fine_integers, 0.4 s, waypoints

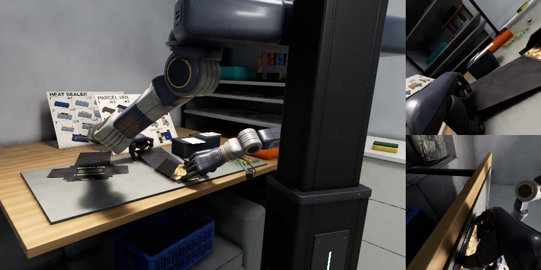R 353 123 21, 70 31 -64, -40 92 1, 50, tips 13 2 124, 14 91 126, 6 44 74, -10 40 66, -21 39 60. L 634 260 30, 30 -45 -84, -34 77 -54, 27, tips 17 -17 107, 17 -75 107, 6 -43 74, -10 -40 66, -21 -39 60. Base. Camera -548 382 363, 93 -30 -20, -30 -95 4
35339,12297,2104,-4612,22235,2271,5018,1312,206,12414,1422,9098,12573,633,4351,7443,-1001,4014,6644,-2149,3919,5979,63428,26011,2956,-6244,27691,-7837,2749,1726,-1685,10659,1665,-7542,10723,625,-4326,7407,-960,-4012,6618,-2134,-3935,5999,0,0,0

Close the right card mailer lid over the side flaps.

35413,12315,1651,-4577,22309,2158,3068,1538,1378,12524,1598,8031,12644,634,4357,6975,-998,4010,6172,-2050,4024,5515,63597,25107,8891,-4992,25839,-9416,2653,1662,-1801,10659,1668,-7547,10719,626,-4327,7417,-964,-4062,6583,-2117,-3937,6010,1,-1,1
